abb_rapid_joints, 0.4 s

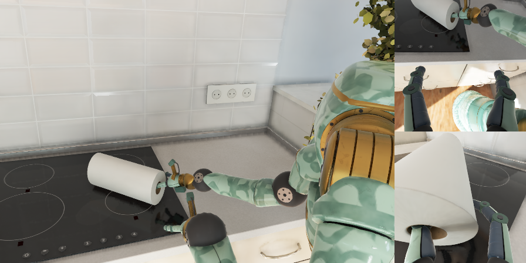R joints 17 -3 10 65 33 -11 45, 530 -191 65, 95 -2 -31, 1 -100 8, 21, tips 0 -15 95, 0 16 96. L joints -2 44 -28 133 -134 48 -96, 298 58 170, 45 -68 -58, -80 -60 8, 83, tips 0 50 96, 0 -49 97. Torso joints 565. Camera 82 574 640, 35 -84 -41, -91 -41 7
T_ROB_R: MoveAbsJ [17.2,-3.3,10.4,64.5,32.7,-10.7,45.0], vmax, fine, tool0;
T_ROB_R: g_MoveTo 20.7;
T_ROB_R: Set_thumb [0.0,-15.4,95.4];
T_ROB_R: Set_index [0.0,16.2,95.6];
T_ROB_L: MoveAbsJ [-2.1,44.0,-28.0,133.0,-133.7,48.3,-95.7], vmax, fine, tool0;
T_ROB_L: g_MoveTo 83.2;
T_ROB_L: Set_thumb [0.0,49.7,96.4];
T_ROB_L: Set_index [0.0,-49.4,96.7];
Set_torso [565.3];

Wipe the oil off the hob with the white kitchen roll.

T_ROB_R: MoveAbsJ [16.8,-11.6,19.4,87.9,16.7,-32.2,51.3], vmax, fine, tool0;
T_ROB_R: g_MoveTo 6.3;
T_ROB_R: Set_thumb [0.0,7.0,84.7];
T_ROB_R: Set_index [0.0,-16.1,74.4];
T_ROB_L: MoveAbsJ [-2.3,44.2,-27.9,133.2,-133.7,48.3,-95.6], vmax, fine, tool0;
